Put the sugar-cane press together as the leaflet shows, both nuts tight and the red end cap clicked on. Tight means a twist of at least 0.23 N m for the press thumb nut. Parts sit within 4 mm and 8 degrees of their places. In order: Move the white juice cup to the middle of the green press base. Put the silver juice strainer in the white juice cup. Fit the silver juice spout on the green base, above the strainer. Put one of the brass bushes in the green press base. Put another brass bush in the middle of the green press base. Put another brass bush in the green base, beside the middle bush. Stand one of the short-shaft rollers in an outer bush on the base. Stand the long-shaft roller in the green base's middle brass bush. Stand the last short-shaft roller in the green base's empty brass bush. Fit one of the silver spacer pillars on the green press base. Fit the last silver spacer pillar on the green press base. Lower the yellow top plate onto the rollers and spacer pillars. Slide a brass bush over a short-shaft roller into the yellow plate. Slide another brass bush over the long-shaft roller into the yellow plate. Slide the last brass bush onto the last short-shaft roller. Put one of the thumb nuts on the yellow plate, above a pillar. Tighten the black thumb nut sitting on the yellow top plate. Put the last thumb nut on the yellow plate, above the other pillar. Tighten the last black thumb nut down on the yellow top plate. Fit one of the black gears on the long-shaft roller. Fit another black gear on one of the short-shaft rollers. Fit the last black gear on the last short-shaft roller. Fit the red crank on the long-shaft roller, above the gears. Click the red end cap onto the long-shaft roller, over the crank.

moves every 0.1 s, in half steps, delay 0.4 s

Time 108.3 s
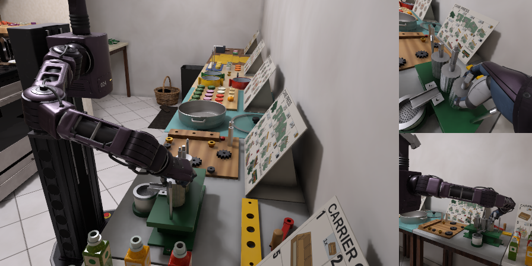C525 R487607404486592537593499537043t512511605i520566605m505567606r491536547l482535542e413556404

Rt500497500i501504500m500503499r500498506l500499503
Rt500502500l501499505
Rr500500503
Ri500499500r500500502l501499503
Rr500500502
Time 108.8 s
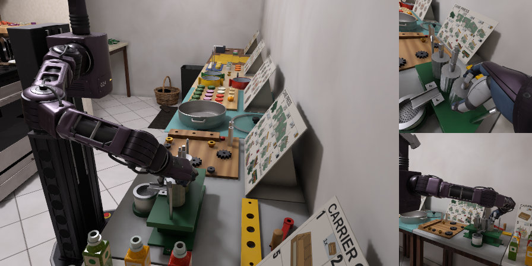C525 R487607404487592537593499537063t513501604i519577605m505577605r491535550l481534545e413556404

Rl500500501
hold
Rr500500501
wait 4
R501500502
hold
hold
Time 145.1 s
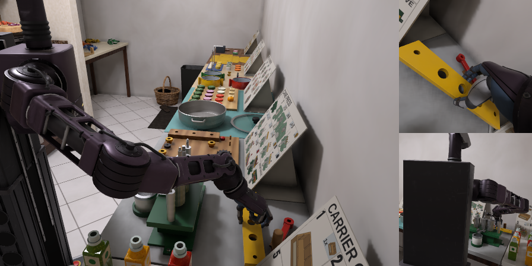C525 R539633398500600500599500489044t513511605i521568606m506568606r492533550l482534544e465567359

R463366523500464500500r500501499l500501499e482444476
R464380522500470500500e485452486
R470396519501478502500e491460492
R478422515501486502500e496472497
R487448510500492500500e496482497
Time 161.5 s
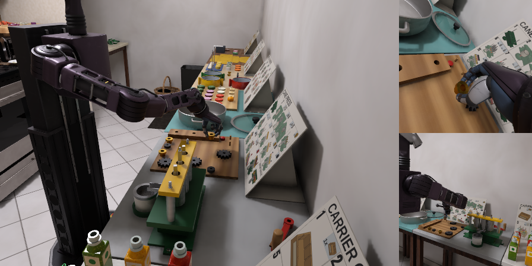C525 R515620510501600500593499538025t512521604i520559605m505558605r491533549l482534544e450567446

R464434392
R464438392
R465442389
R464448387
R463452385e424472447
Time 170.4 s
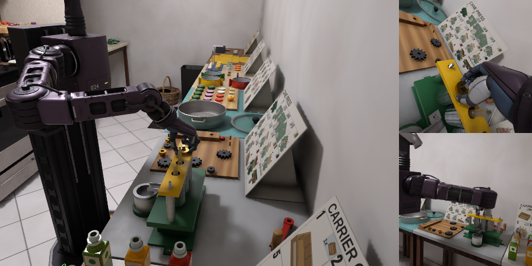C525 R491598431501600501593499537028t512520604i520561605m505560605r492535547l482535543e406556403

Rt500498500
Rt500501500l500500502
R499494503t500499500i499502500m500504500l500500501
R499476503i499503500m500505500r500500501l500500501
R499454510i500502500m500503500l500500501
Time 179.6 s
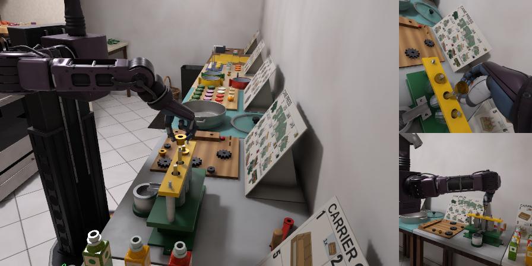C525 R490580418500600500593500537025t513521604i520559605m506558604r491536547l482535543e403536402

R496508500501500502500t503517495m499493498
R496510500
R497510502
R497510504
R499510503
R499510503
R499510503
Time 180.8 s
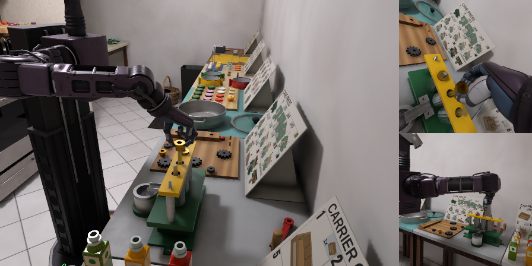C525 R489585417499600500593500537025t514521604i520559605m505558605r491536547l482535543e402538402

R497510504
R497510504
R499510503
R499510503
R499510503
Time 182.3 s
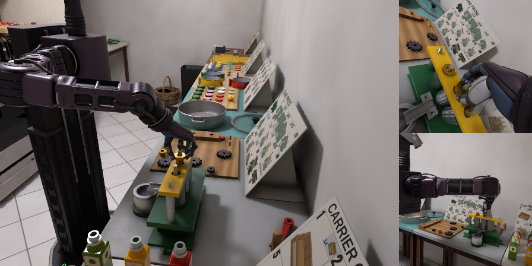C525 R489595417499600500593500537025t512521604i520559605m505558605r491536547l482535543e403542402

R499506503
hold
hold
Rt501509498i499495499m500496499
R498500501t501500500i501500500m500499500
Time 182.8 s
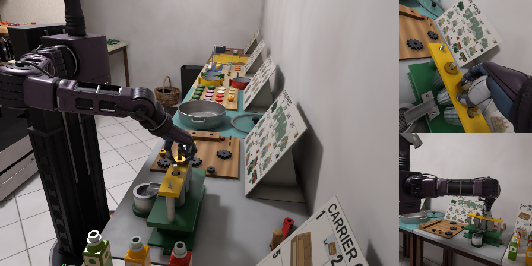C525 R489598417499600500593500537025t512521604i520559605m505558605r491536547l482535543e403543402

Rt500498500i500502500m500502500
R499500503t500496500i500504500m500504500
Rt500494500i500507500m500507500r500500501l500500501
Rt500494500i500507500m500507500r500497503l501497503
Ri500506500m501507500r500498505l500499503
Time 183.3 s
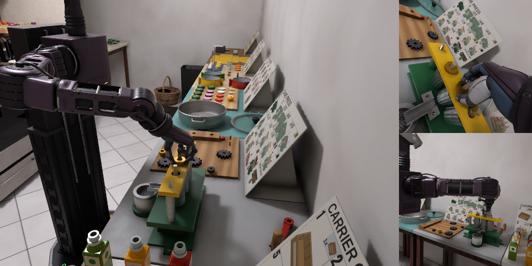C525 R489598417500600501593500537028t513519604i521560605m505559605r491536547l482535543e403543402

Ri499504500r500499503l500498505
Rr500500502
Rr500500502l501499503
R499496503t500497500i500504500m500504500e503492501
R499478503m500502500r500500502l501500501
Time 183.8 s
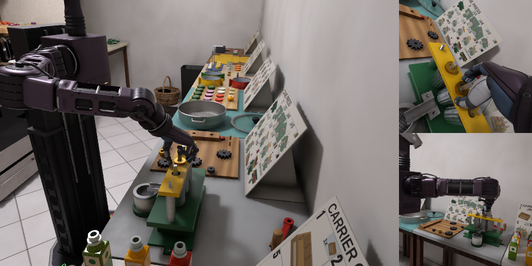C525 R489598417499600501593500537041t512513604i520567605m505567605r492534551l482534545e403543402

R498456508i500502500m500500501r500500502l500500501
R493440532500496500500i500499500
R485442559500490500500i500498500m500498500r500500502
R478464591500486500500
R472494612500484500500e499480503
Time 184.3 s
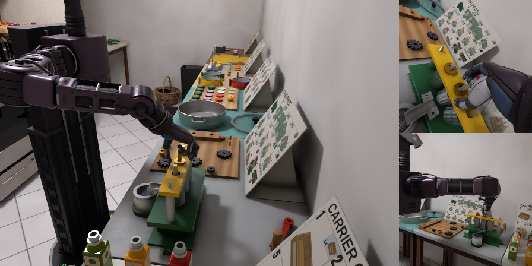C525 R489595417499600501593500537048t512511604i520571605m506571605r492534553l482532549e403542402

R469520621500482500500i500499500e512490505
R468534619500480500500e522500506
R469546616500478500500e529510507
R470552613500476500500e541516511
R473558611503476501500e550522515
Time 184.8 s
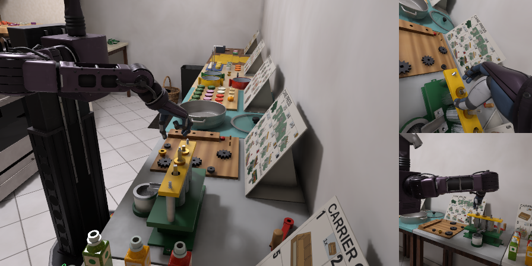C525 R484587437500600500589500546046t512510604i520569605m506568605r492533556l482532550e402536402

R474560609503476501500e558526522
R473566607500478500500
R471570604500478500500
R473574598502480499500
R476576592502484499500
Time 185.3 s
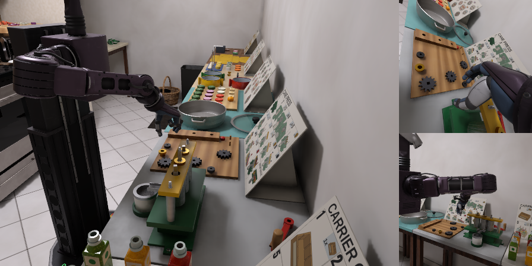C525 R476600467500600500578500563046t512510604i520569605m506568605r492533556l482532550e411539405

R481574577499488498500
R485568559499490498500
R490554535500494500500
R495538519
R498518508500498500500
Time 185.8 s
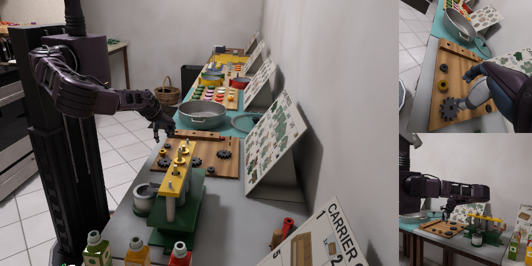C525 R469619492500600500565500576046t512510604i520569605m506568605r492533556l482532550e428553414

hold
hold
hold
hold
hold
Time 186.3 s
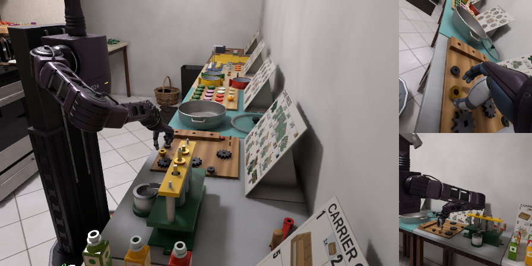C525 R467630498500600500562500578046t512510604i520569605m506568605r492533556l482532550e432564420

hold
R500500500
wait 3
R499512503
R497522502
R496526500
R498524501
R499518503
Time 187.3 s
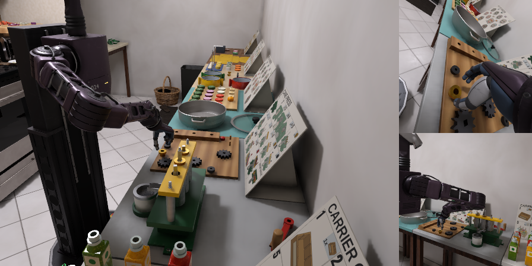C525 R467630498500600500562500578046t512510604i520569605m506568605r492533556l482532550e432564420

R497512504t500506500i500494500m500494500
R499508503t500512500i500488500m500488500
Rt500512500i500488500m500488500
Rt500505500i500495500m500498500
Rt501504499m500499499r500500499
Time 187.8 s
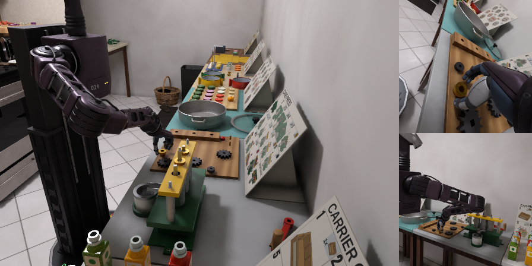C525 R467636498500600500562500578046t512510604i520569605m506568605r492533556l482532550e431569420

Rt501511498i499496499m499496498r500500498l501501498
Rt502518495i499492497m499492497r500500497
Rt501516496
Rt502518495i499489497m500491497r500500498l500500498
Rr500500498l500500498
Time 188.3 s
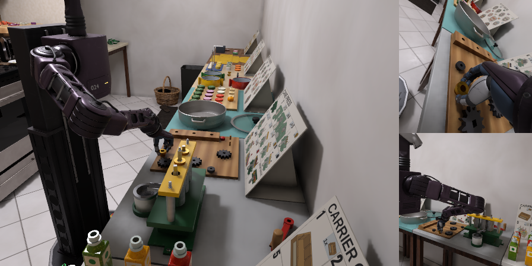C525 R467637498500600500562500578028t512519604i520559606m506559605r492533555l482532550e431569421

Rt501517495r500500498
R498496501i499490498m500492498r500500498l500500498
R499478498
R502454495r500500498l500501498e503460489
R506426474500502500500e492432474
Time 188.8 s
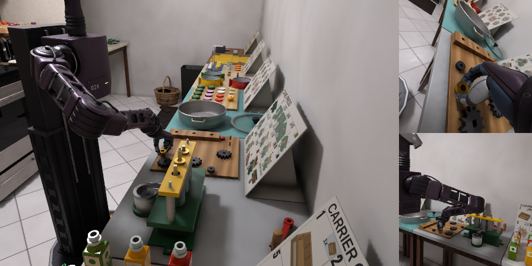C525 R467637498500600500562500578025t513521604i520559605m505557604r492534552l482533547e431569421

R511408450500506500500e477412463
R515404429500508500500r500501499l500501499e458404455
R517408417500508500500
R518416410500508500500
R519418404500508500500
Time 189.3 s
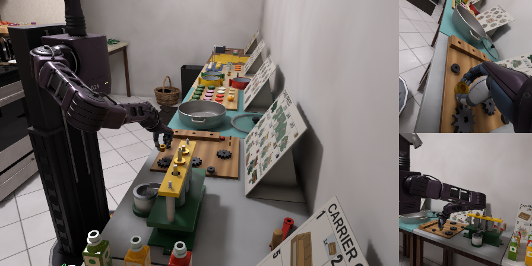C525 R467628495500600500562500578025t512521604i520558605m505558605r492533549l482534544e430562418

R520424401500508500500r500501499
R524428399500510500500
R523432395498510501500
R522436393498510501500
R521442391498510501500
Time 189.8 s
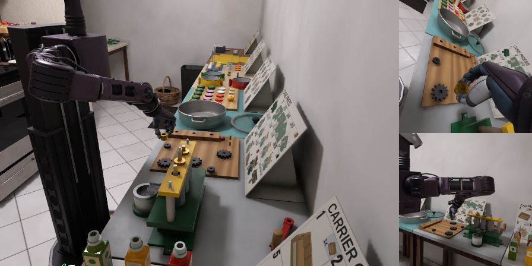C525 R472605473500600500568500573025t512521604i520558605m505558605r492534548l482535543e416540407

R523446390500510500500e471494493
R524452388500510500500e485492497
R524458388498510501500
R525470385498508501500
R525488385497508499500
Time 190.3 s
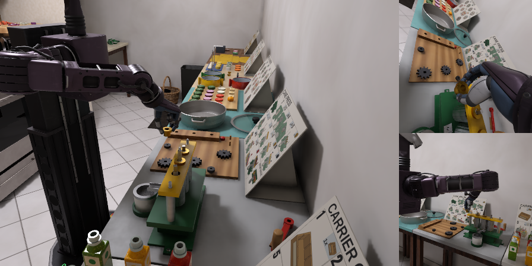C525 R478588445500600500574500567025t512521604i520558605m505558605r492535547l482535543e402536402

R519516404497506499500
R514536428498504501500
R510542460498504501500
R504534486
R500518500
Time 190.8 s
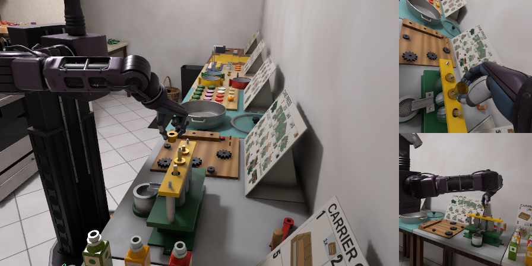C525 R485579412501600501580499560025t512521604i520558605m505558605r492535547l482535543e403537402

hold
R499500503
hold
hold
hold
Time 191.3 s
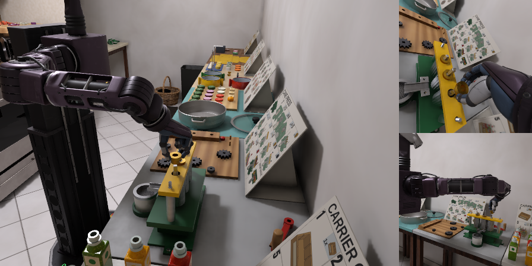C525 R487587404500600501581500559025t512521604i520558605m505558605r492535547l482535543e405541403

hold
hold
hold
R498496505
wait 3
R499500503
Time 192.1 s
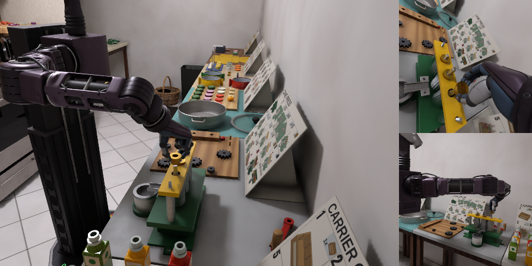C525 R487587404500600500581500559025t512521604i520558605m505558605r492535547l482535543e405541403

R499506503
R498510505
R498510505e500498500
R497510504
R499508503
R499510503
R499510503
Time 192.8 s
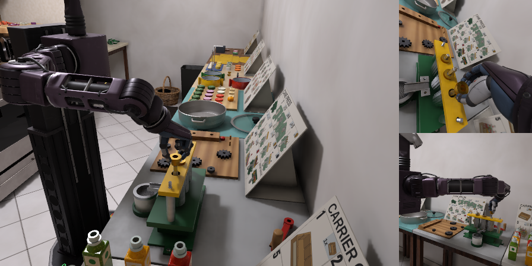C525 R487589404500600500581500559025t512521604i520558605m505558605r492535547l482535543e405541403

R499510503
R499510503
R499510503
R499510503
R499510503
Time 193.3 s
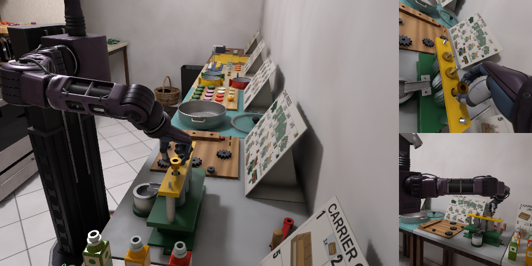C525 R487592404500600500581500559025t512521604i520558605m505558605r492535547l482535543e406542403

R499510503
R499508503
R497510504
R497510504
R499510503
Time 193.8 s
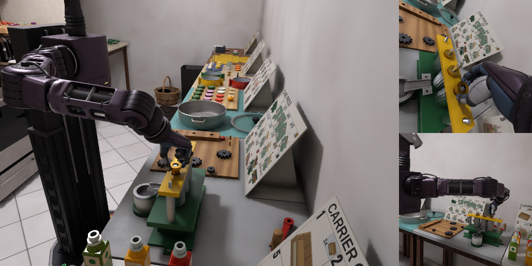C525 R487595404500600500581500559025t512521604i520558605m505558605r492535547l482535543e406543403

R499508503
hold
Rt503518495r499501499
hold
hold
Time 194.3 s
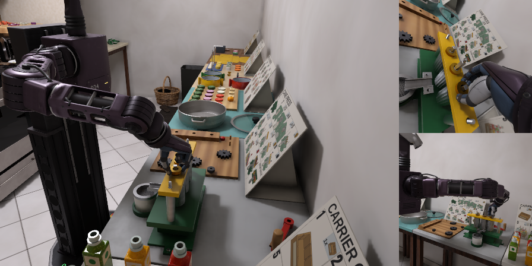C525 R487598404500600500581500559025t512521604i520558605m505558605r492535547l482535543e406545403

Rt502511497i499494498m500495498
R499500503t500502500i500499500m500499500
Rt500498500i500502500m500502500
Rt500496500i500504500m500504500
Rt500494500i500507500m500507500r500500501l500500501
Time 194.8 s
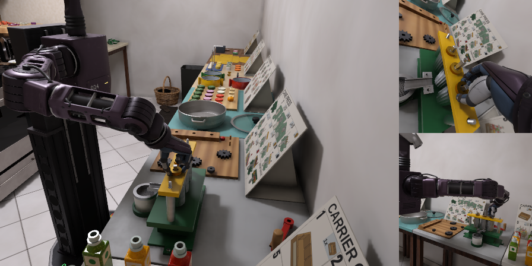C525 R487598404500600500581500559025t512521604i520558605m505558605r491536547l482535543e406545403

Rt500493500i500507500m500508500r501498503l500500502
Rt500493500i500507500r501498505l500499503
Rt501495500m500504500r500499503l501498505
Rr500500502
R499498503r500500502
